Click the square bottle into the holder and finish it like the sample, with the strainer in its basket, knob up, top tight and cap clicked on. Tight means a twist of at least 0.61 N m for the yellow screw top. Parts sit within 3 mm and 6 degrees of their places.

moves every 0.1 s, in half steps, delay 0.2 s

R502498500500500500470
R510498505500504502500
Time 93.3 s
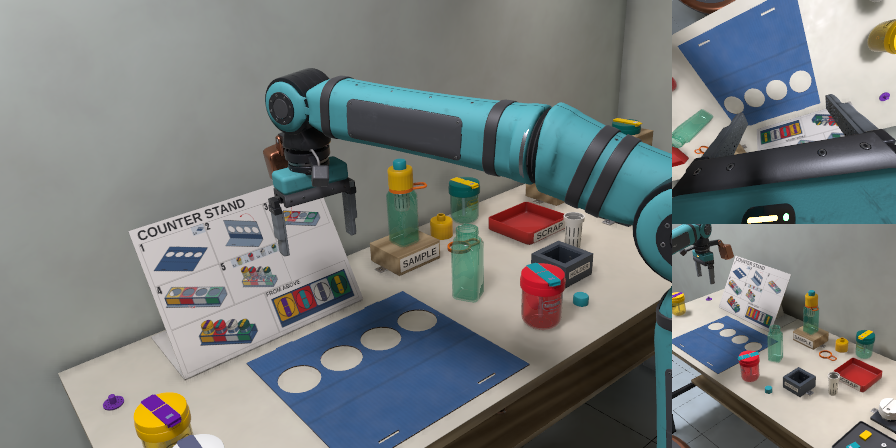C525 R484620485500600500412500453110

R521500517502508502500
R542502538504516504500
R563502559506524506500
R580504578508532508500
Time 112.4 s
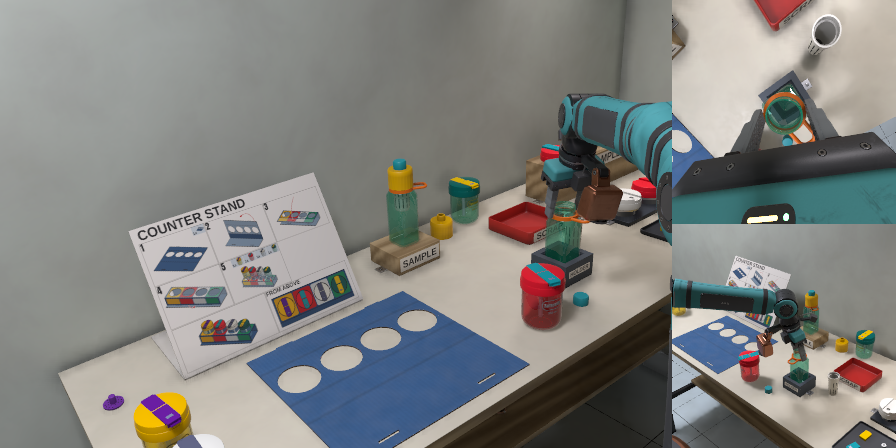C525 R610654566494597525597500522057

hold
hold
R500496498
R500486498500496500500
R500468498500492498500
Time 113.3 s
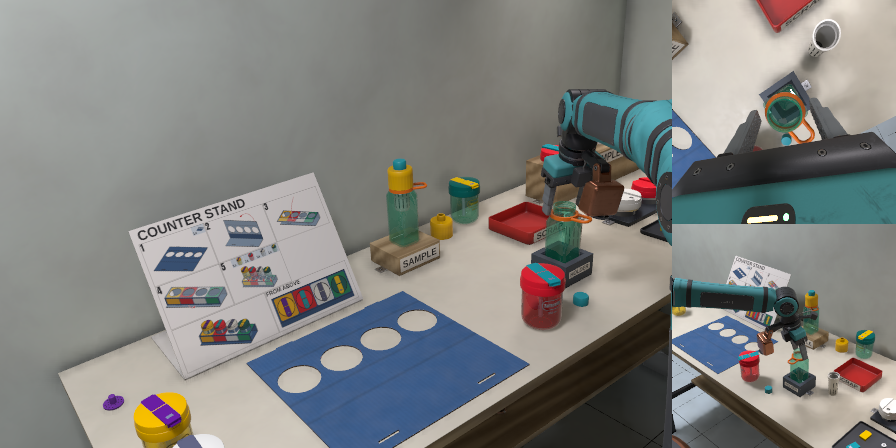C525 R610651567494597525597499526069

R511452525509418478500
R514464529511408475500
R516476531511404473500
R518486533513402473500
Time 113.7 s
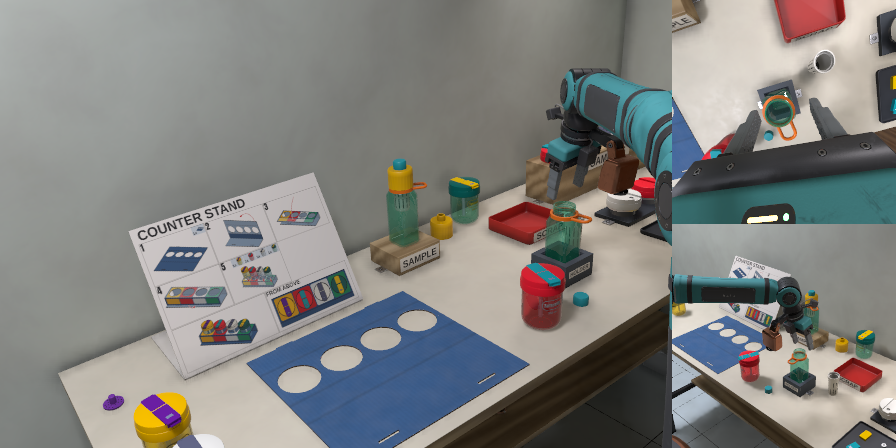C525 R611642570494596526582490557069

R518494533513402471500
R518500533513402471500
R518504533512402469500
R518508533510402469500
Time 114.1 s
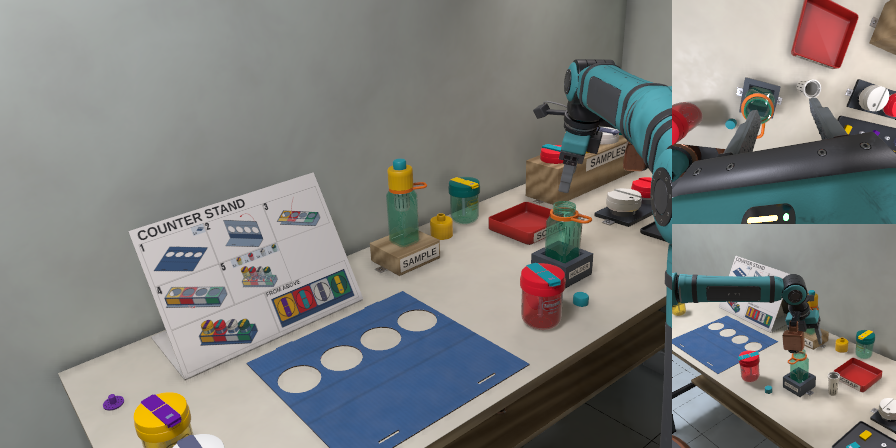C525 R614639575494596528538476590069

R518508531510402469500
R518512533512402469500
R518514533512402467500
R518518533512402467500
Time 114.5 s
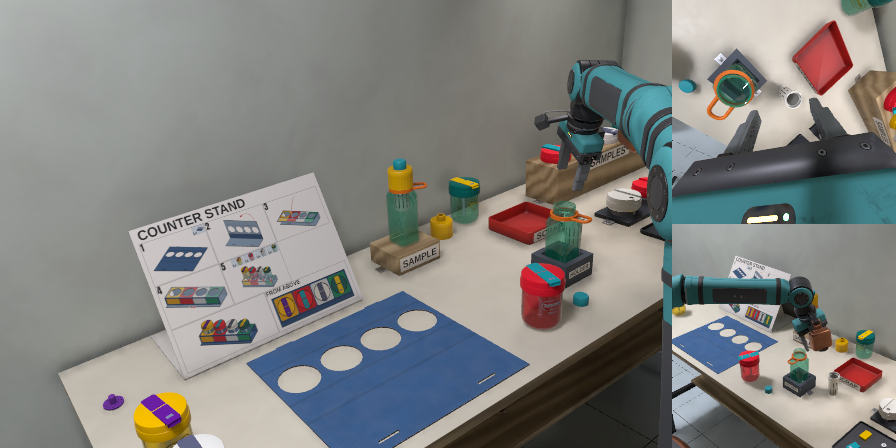C525 R617640581494595530487470594069

R518520531512404467500
R520526533512404467500
R520534533512404465500
R520544533512404465500
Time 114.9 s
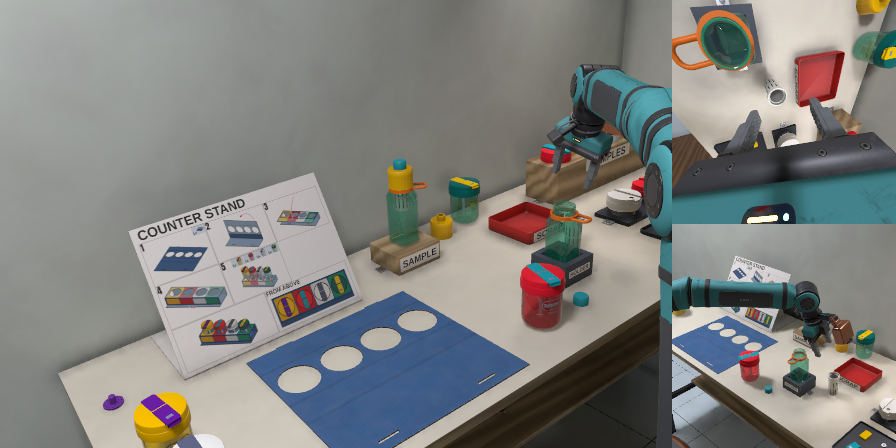C525 R620643587494595532429473565069

R518556531510408465500
R515572527510416469500
R511576521509434476500
R507570514505456484500
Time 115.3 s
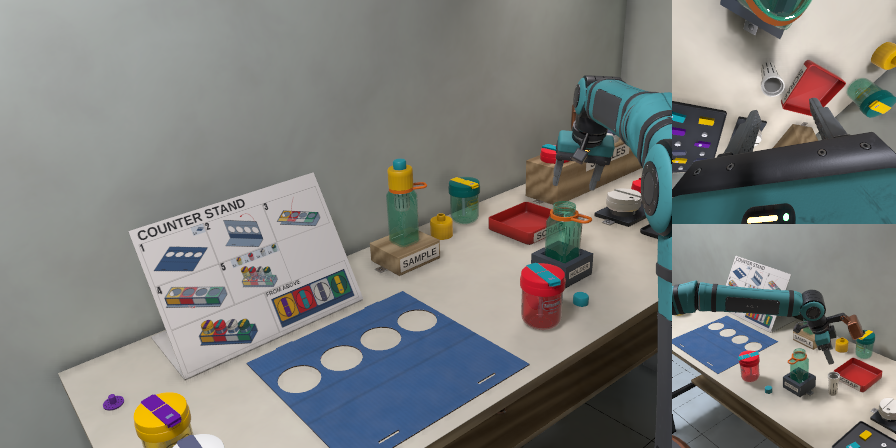C525 R624650593494594534402488517069

R504550506504476492500
R502528502502490496500
R500512498
hold
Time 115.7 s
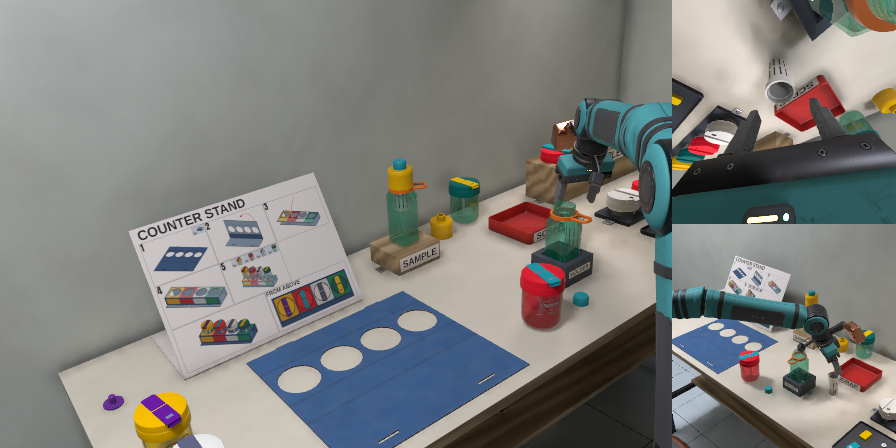C525 R625662596494593536401499486069

hold
R500496498500500500500
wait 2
R500510498
R500522498
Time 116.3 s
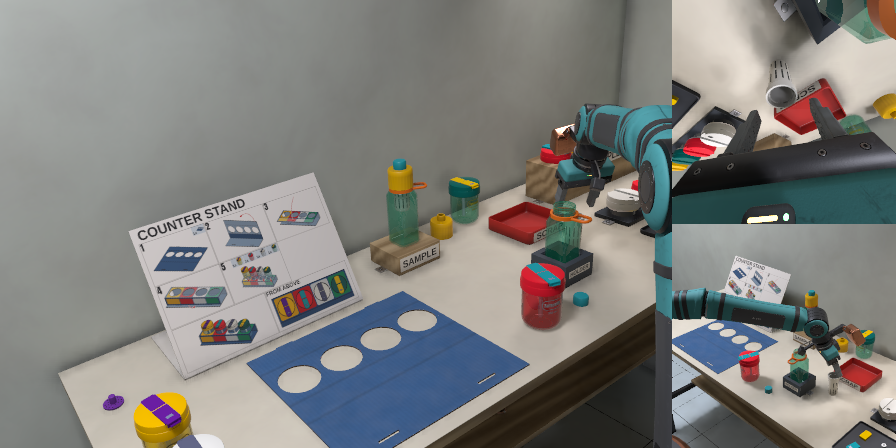C525 R625664596494593536401500484069

R500532498
R500532498
R498522496
R498512496
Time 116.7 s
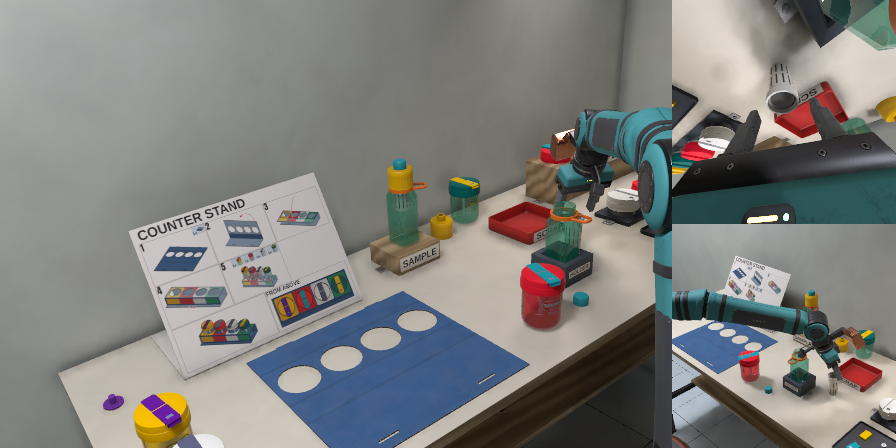C525 R625668596494593536401500484069

hold
hold
R500496498
hold
R500496498500500500472
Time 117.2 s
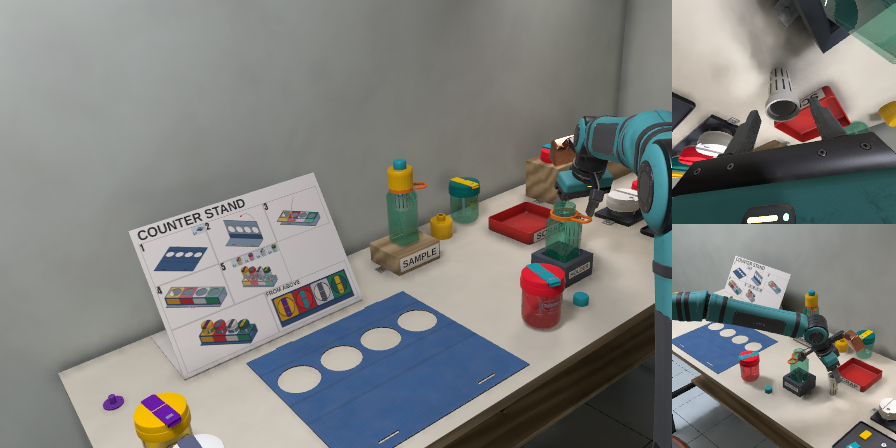C525 R625671596494593536401500484069

hold
hold
hold
hold
R500496498500500500495
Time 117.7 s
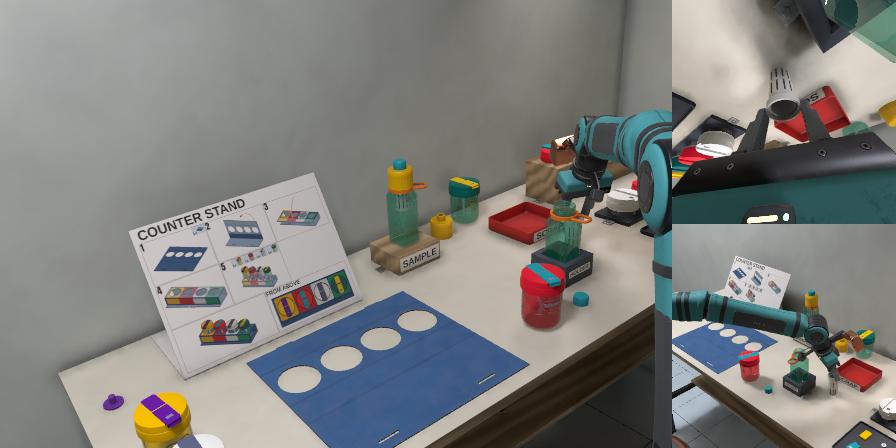C525 R625671596494593536401500484045

R500486498
R500470496
R498440494
R495410490
R491384484
R489368479
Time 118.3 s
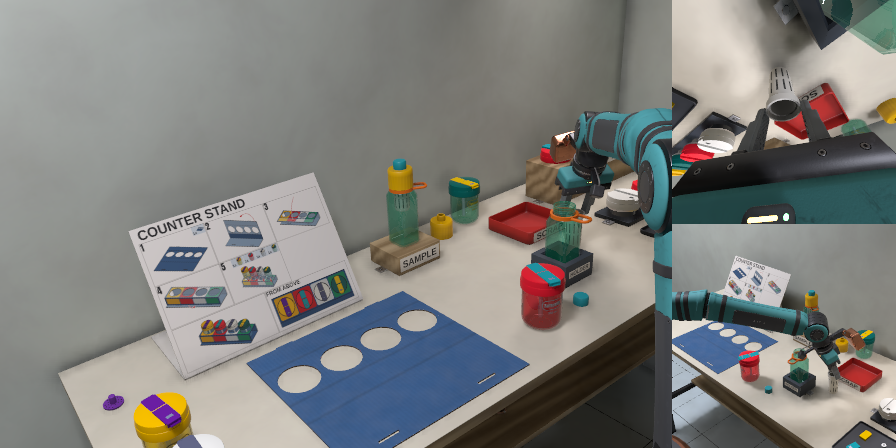C525 R625667596494593536401500484045

R484362471500502500500
R482360461
R477364451500504500500
R471370439
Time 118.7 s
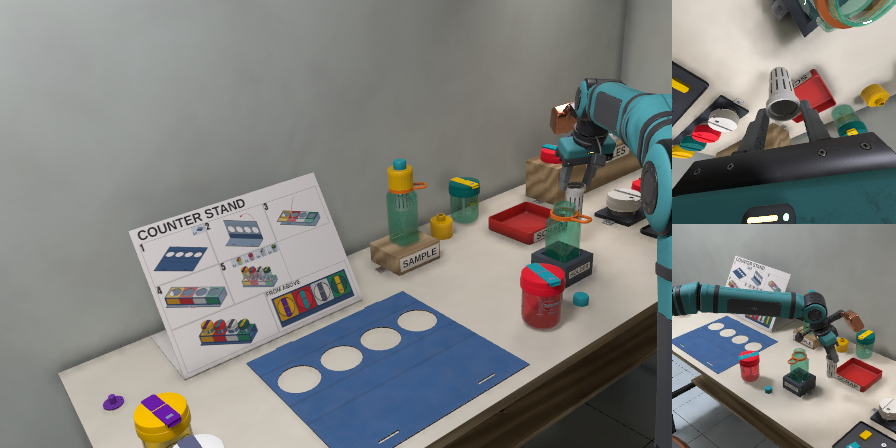C525 R624648593494593536401500484045

R464386426500504500500
R455408412500506500500
R453444406500506500500
R451482406500506500500
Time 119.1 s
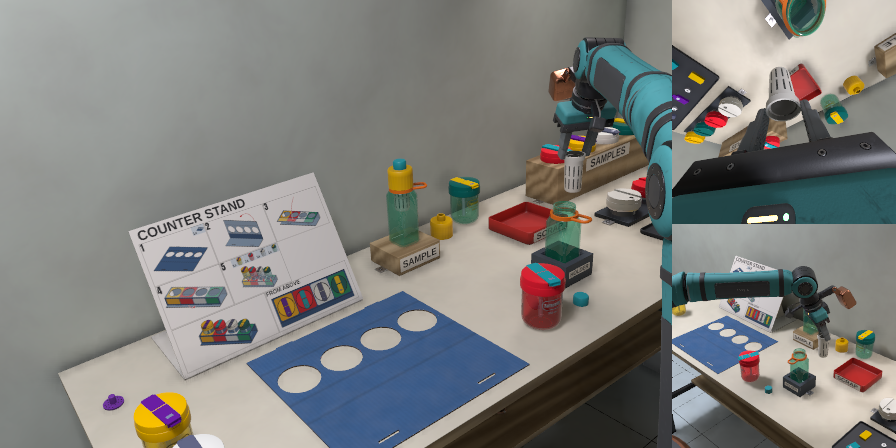C525 R619627585495593536401500486045

R462514422
R473534445500504500500
R484534467
R491524484
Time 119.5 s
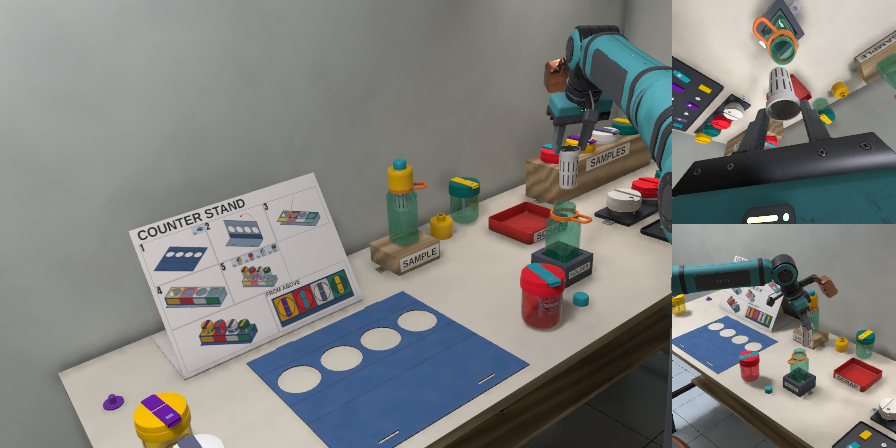C525 R612621571496593536401500490045

hold
hold
hold
R500498498
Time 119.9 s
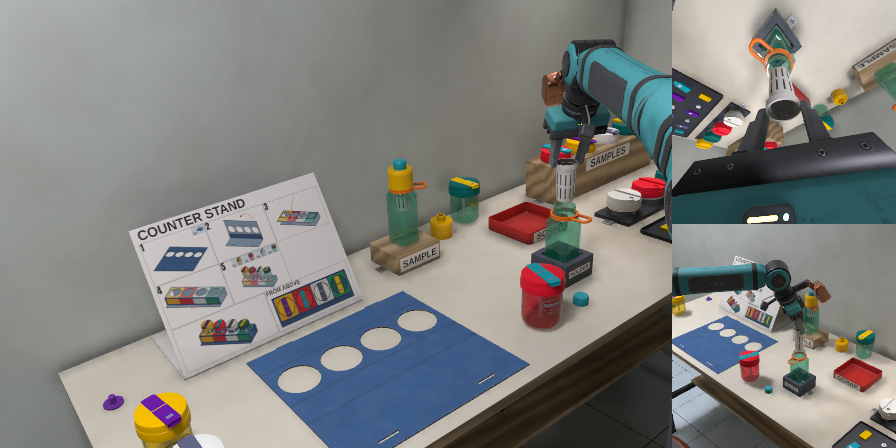C525 R610626567497593536400500491045

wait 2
R500504496
R500510496
R500518496
R500526498
R500546498
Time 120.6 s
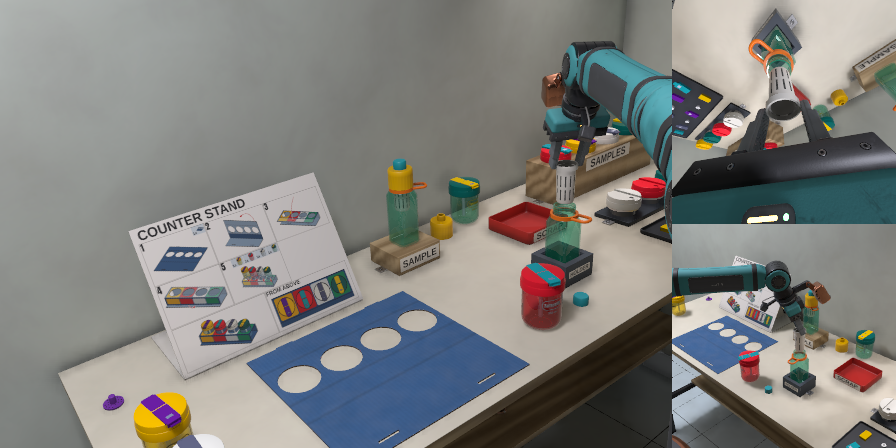C525 R610627567497593536400500491045

R500568498
R500582498
R500582496
R500566496
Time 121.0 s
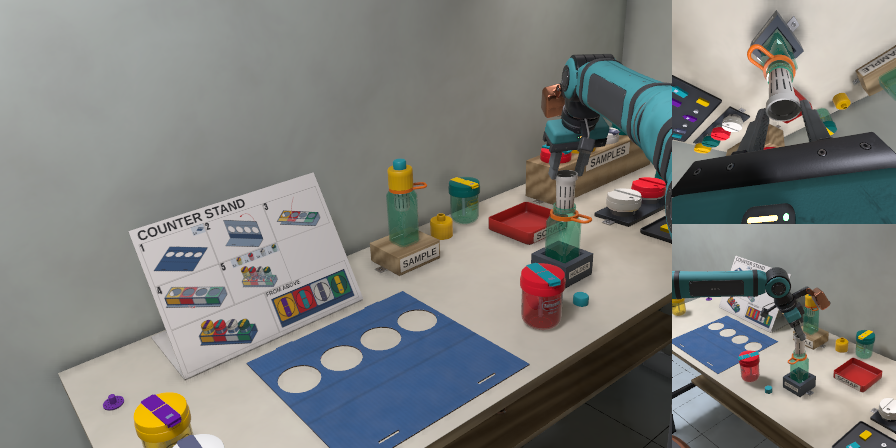C525 R610634567497593536400500491045

R500546496
R500524496
hold
hold
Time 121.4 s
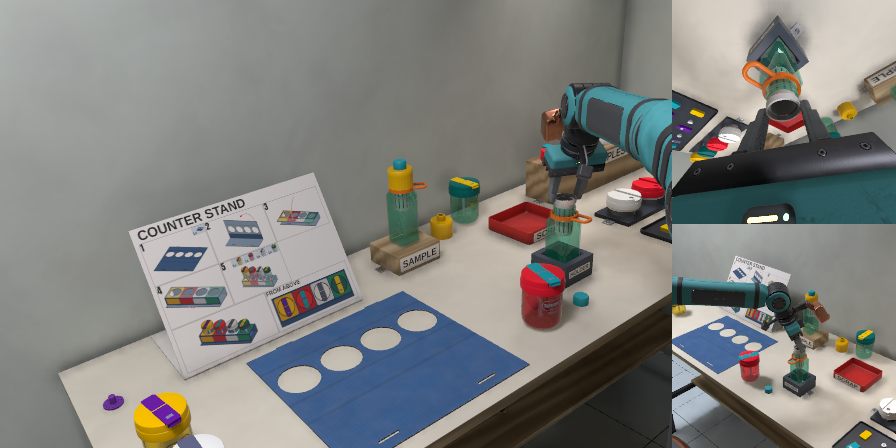C525 R610646567497593536400500491045

R498500498
hold
hold
R500500498500500500512
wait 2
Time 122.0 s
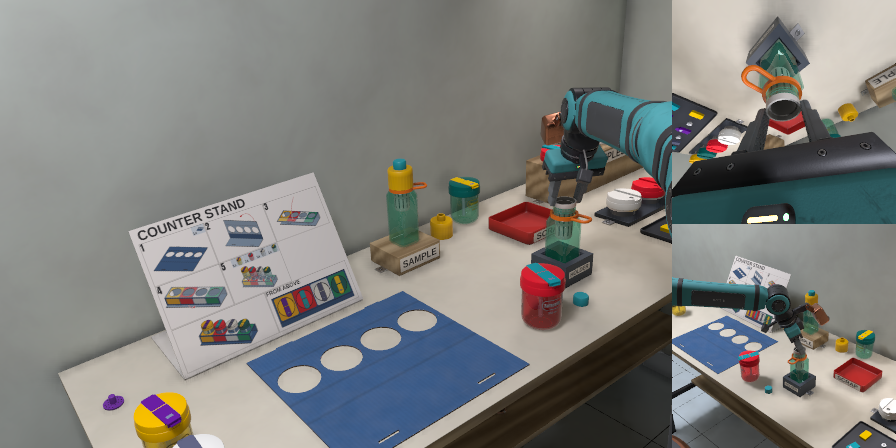C525 R610647567496593536400500491045

hold
R498488496
R496478496
R490466493500498500500
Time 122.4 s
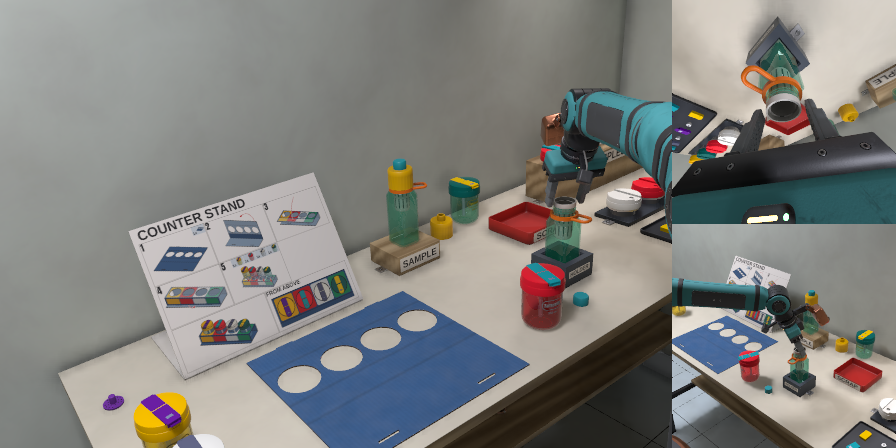C525 R610648567496593536400500491057

R483458489500496500500
R473454485
R463452482502494500500
R443454475502492500500
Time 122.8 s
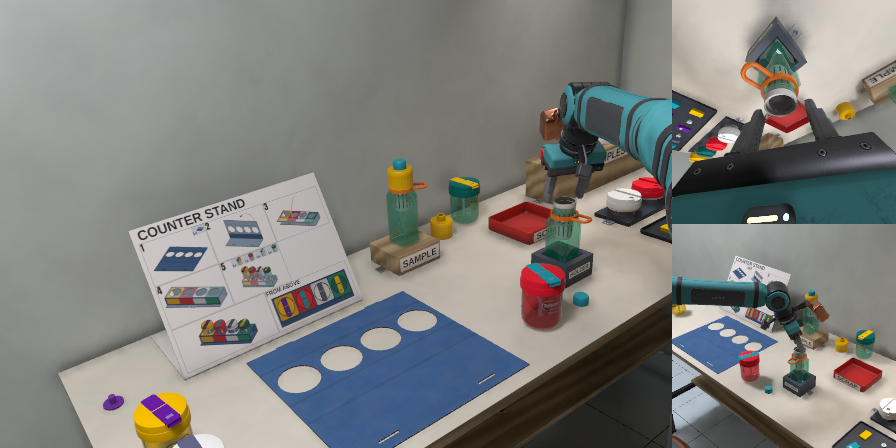C525 R609644566496593536400500490057

R418454464502488500500
R394460456500486500500
R375472448500482500500
R365488445500482500500
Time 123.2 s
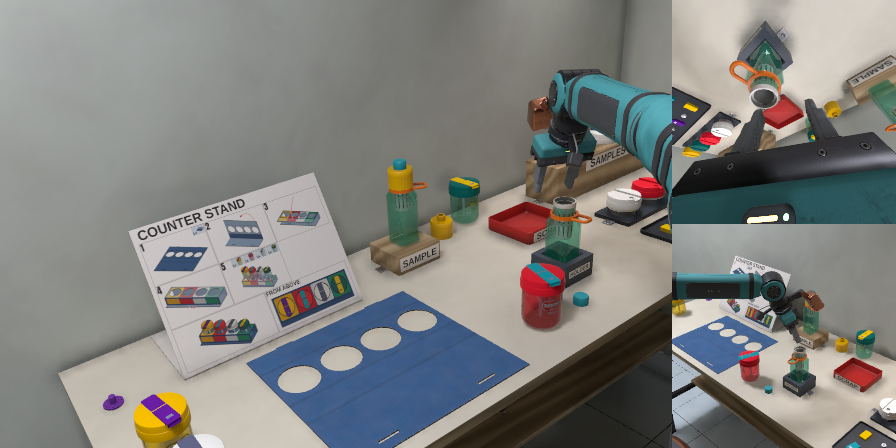C525 R601637563495593536401500486057

R363498445500480502500
R361506443500480502500
R361512445500480502500
R361516443500480502500
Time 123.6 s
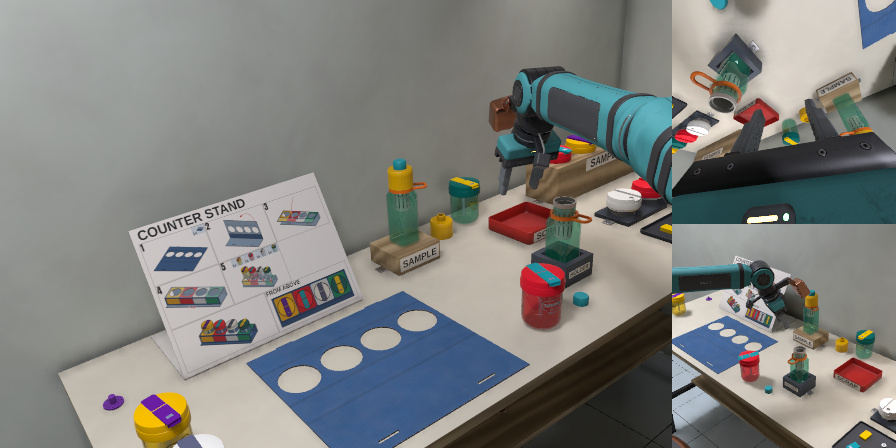C525 R582634556492593536403501478057

R361518443500480502500
R361520443500480502500
R361520445500480502500
R363522445500482502500
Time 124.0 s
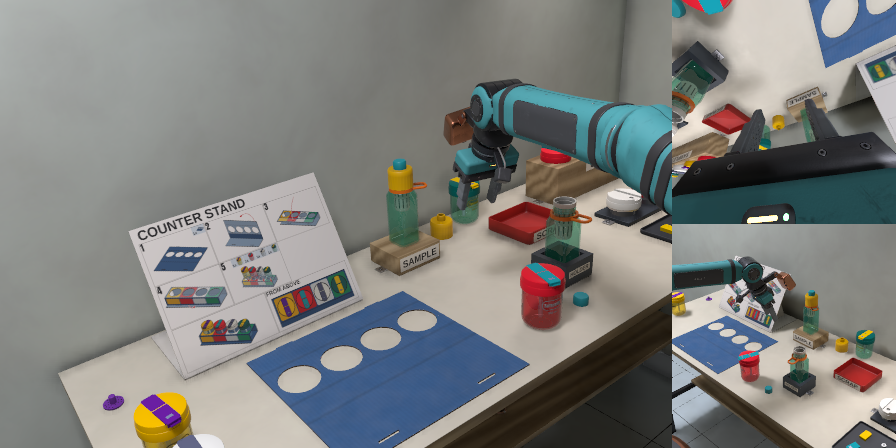C525 R560636548488593535406500467057

R363522445500482502500
R363522445500482500500
R361520445500480500500
R361522445500480502500
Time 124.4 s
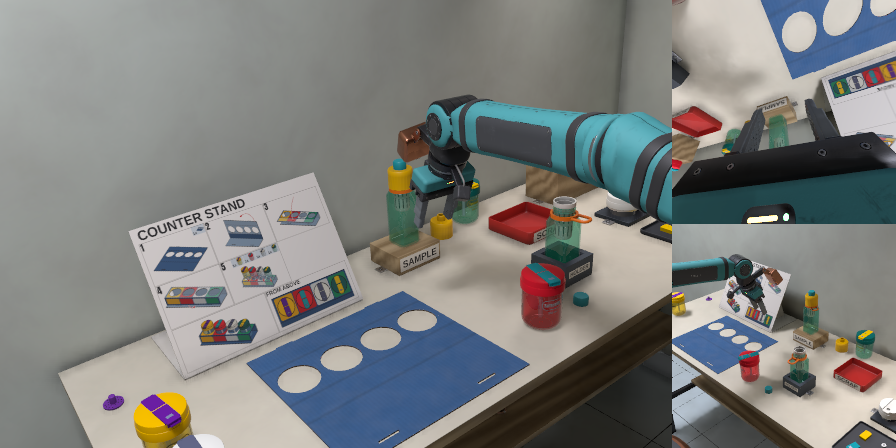C525 R534640539484593533410500456057

R361520445500480502500
R363520445500480502500
R363522445500480502500
R363522445500480502500
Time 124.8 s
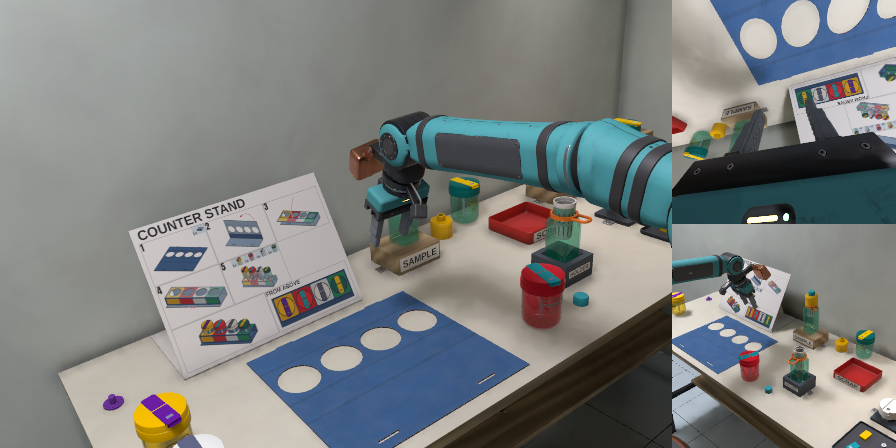C525 R514643532481593532415501448057

R363522445500482502500
R363522445500482502500
R363522445500480502500
R363520445500480502500
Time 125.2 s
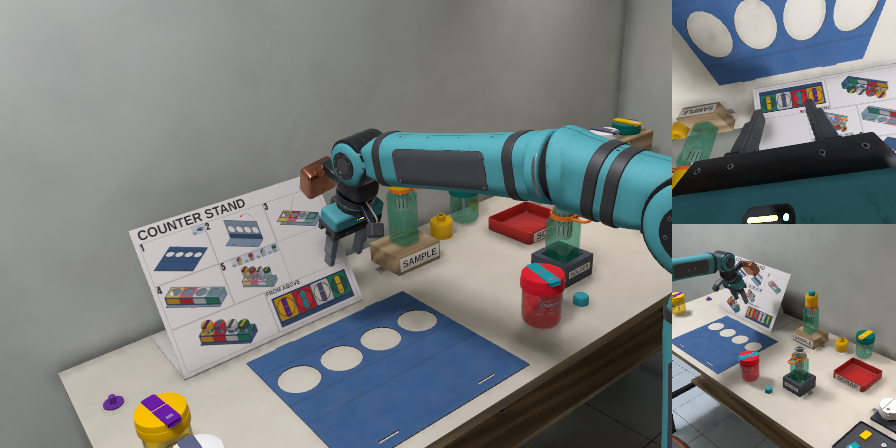C525 R489647522477593530422501438057

R363520445500480502500
R363522445498480502500
R363520447498480502500
R363522447500480502500
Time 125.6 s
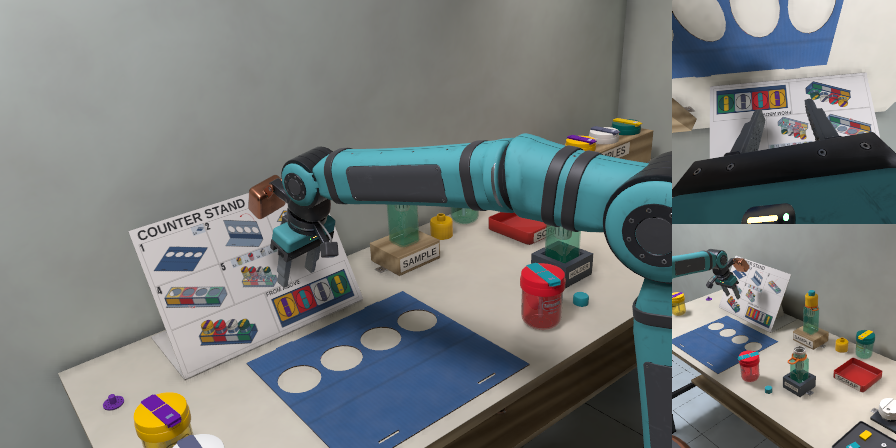C525 R466651514474593527429501430057

R363520447500482502500
R365522445500482502500
R365522445500482502500
R365524445500480502500
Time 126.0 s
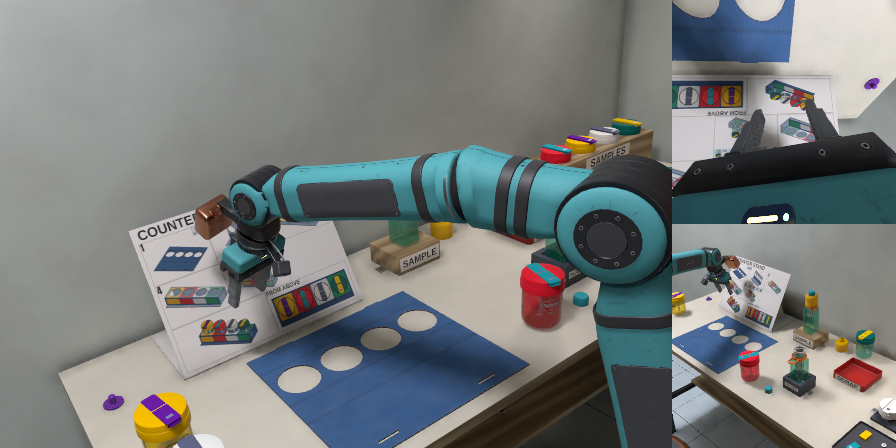C525 R443655506471593524437501422057

R365524447500480502500
R367528447500480502500
R367530447500482502500
R371534447500482502500
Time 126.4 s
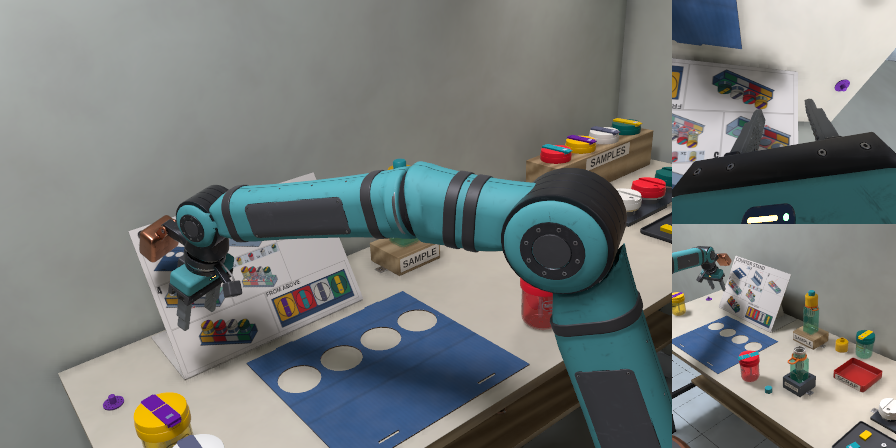C525 R421659497468592521446501416057

R373542447498482502500
R383554450498482502500
R396570457500484502500
R418574466500488502500
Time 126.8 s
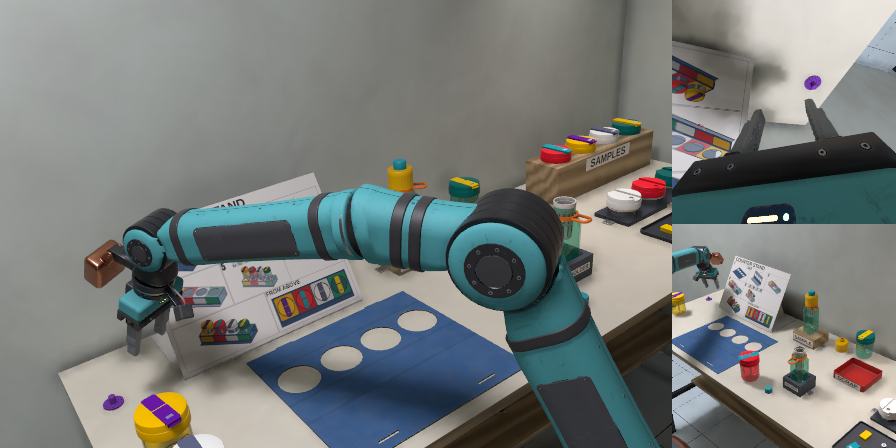C525 R399665489466592518455501411057

R443566477500492502500
R469546486
R488524493
R498508498
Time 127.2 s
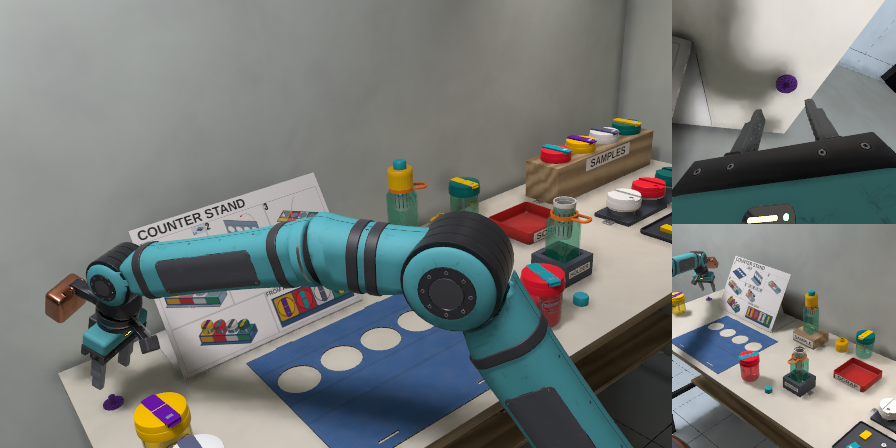C525 R383677483465592515462500408057

hold
R502498500
hold
hold
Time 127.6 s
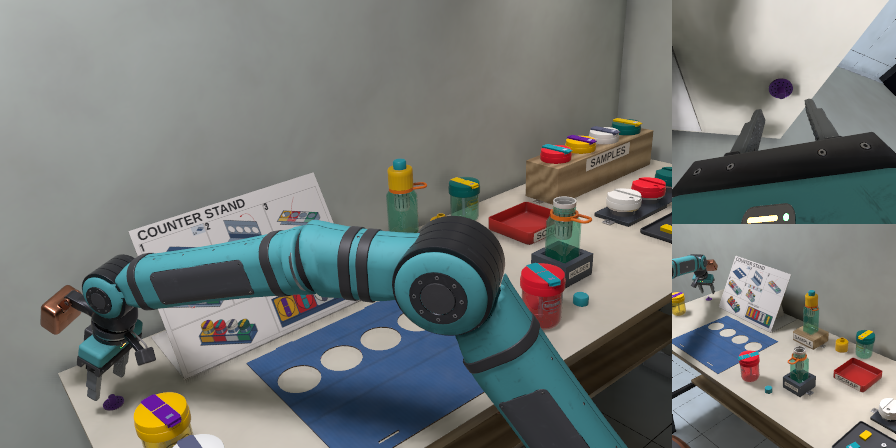C525 R381680483464592515463500407057

hold
hold
R504494500
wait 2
R504510500500500500477
R504524500
R504534500
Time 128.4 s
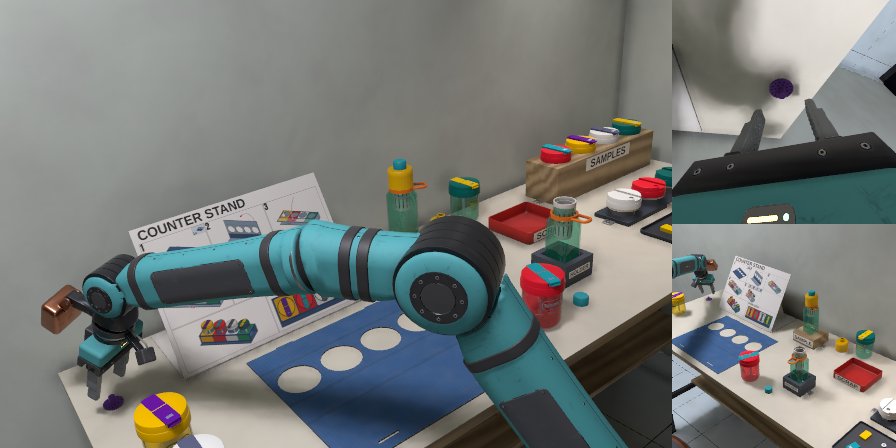C525 R381680483464592514463500407057

R504534500
R504522500
hold
R502500500
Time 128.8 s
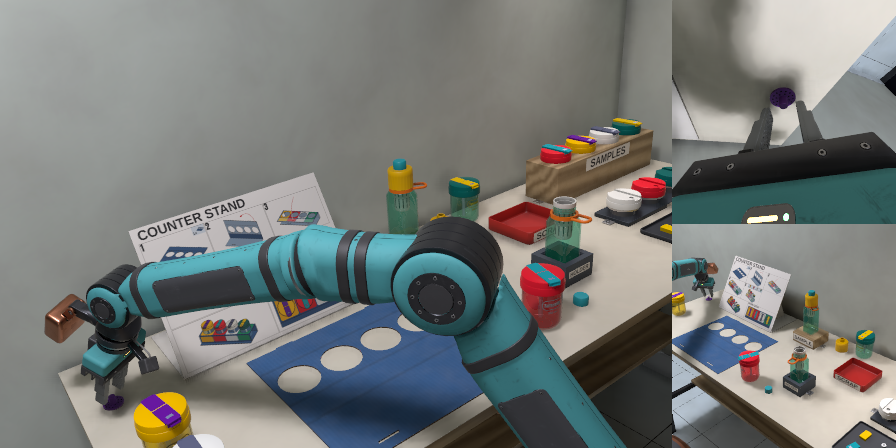C525 R382686483464592514463500407034

hold
hold
R502496500500500500474
hold
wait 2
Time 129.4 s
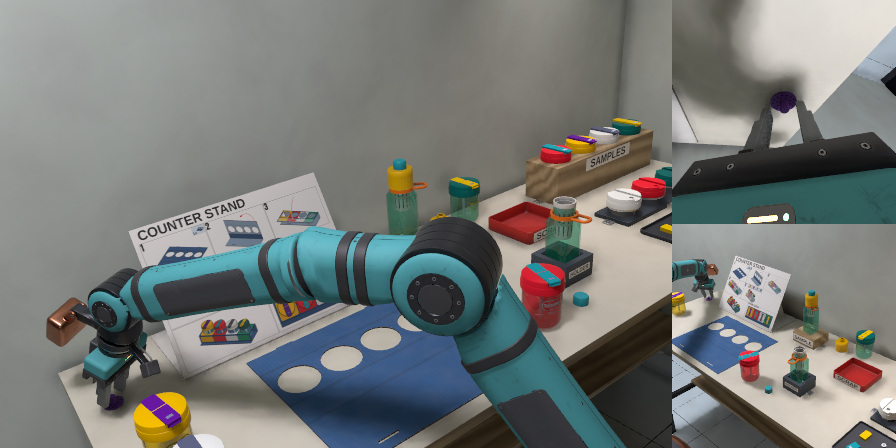C525 R382687483464592514463500407026

R506488502
R514470503500502500496
R531446510500504500504
R555422519500508500500
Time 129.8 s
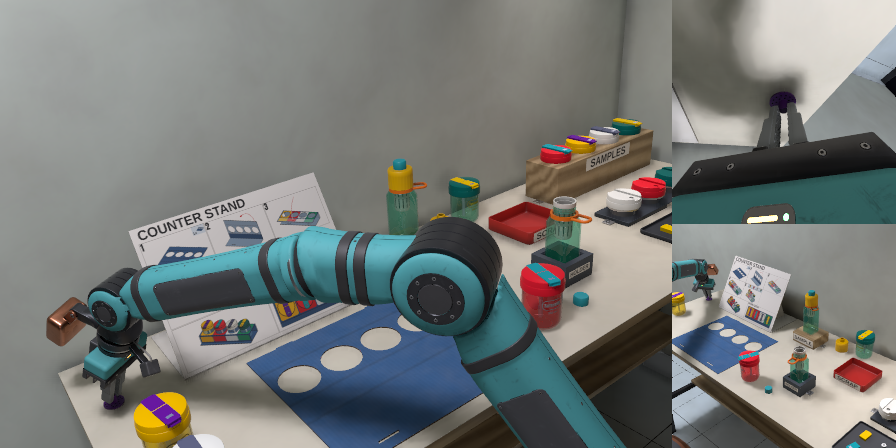C525 R382687483464592514463500407011

R582412530500512500500
R604416541500516500500
R621428546500518500500
R631440551500520500500
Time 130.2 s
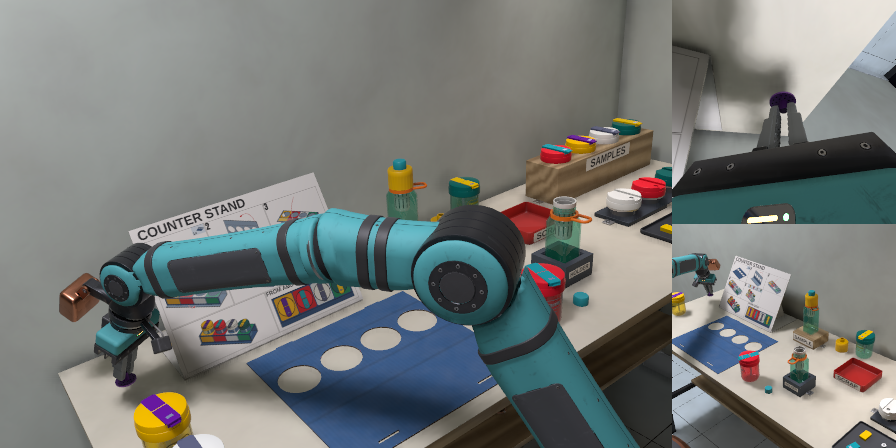C525 R391675486465592516458500409011

R635448551502522500500
R637452553502522500500
R639456553502522498500
R639460553500522498500
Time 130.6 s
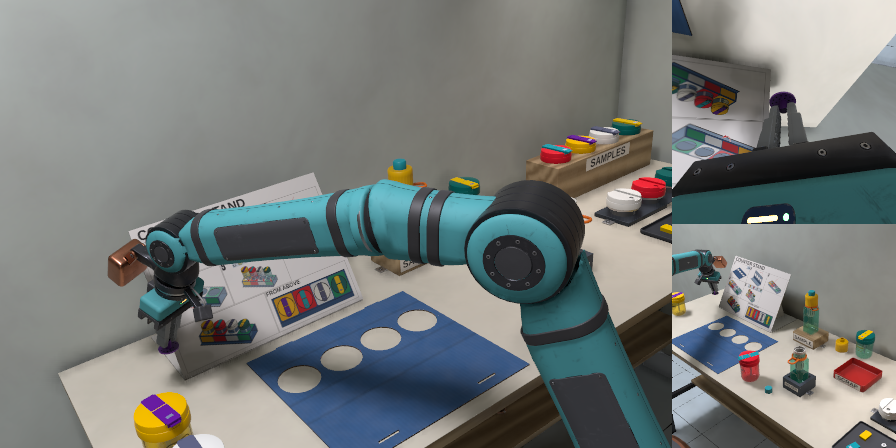C525 R412666494466592520448500414011

R639462553500522498500
R639464553500522500500
R641464553500522500500
R641466553500522500500
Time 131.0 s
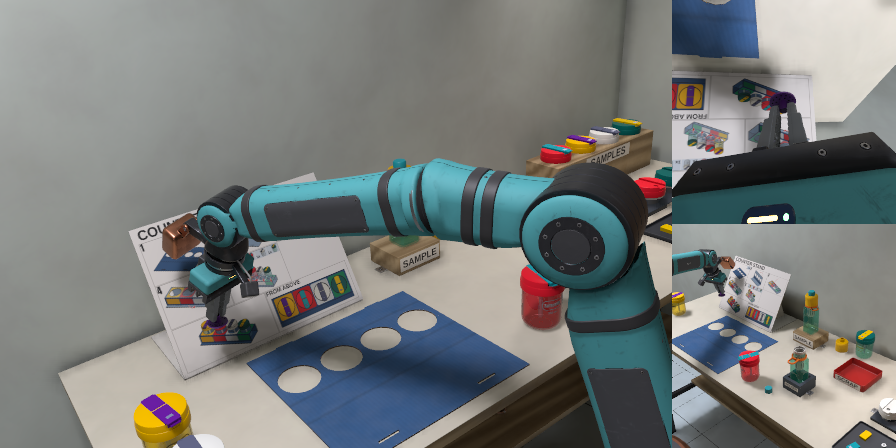C525 R434659502469592524438500422011

R641468553500522498500
R641468553500522498500
R641466555502522498500
R641466555502522500500
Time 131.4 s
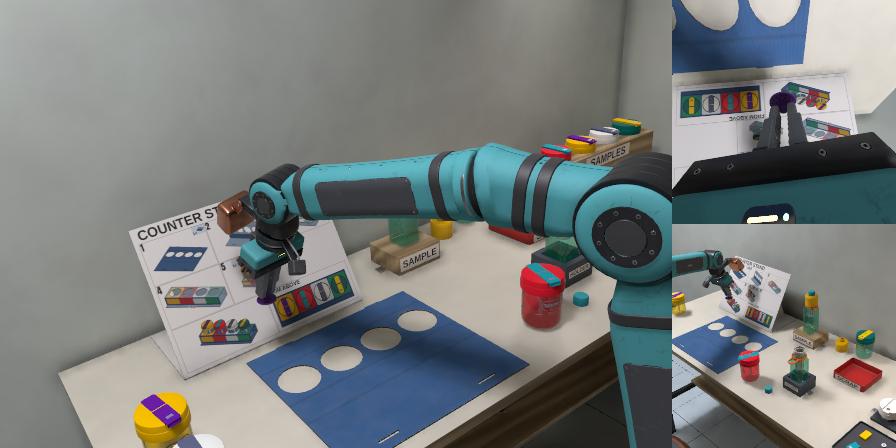C525 R457654511472592527429499430011

R641466555502522500500
R641468553500522500500
R641468553500522498500
R641468553500522498500
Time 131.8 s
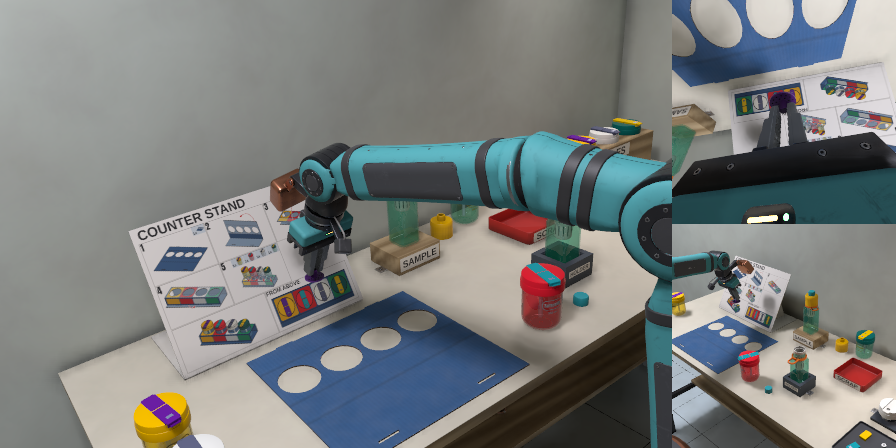C525 R480649519476592531421499439011

R641466553500522498500
R641466553500522498500
R641466553502522498500
R639466555502522498500
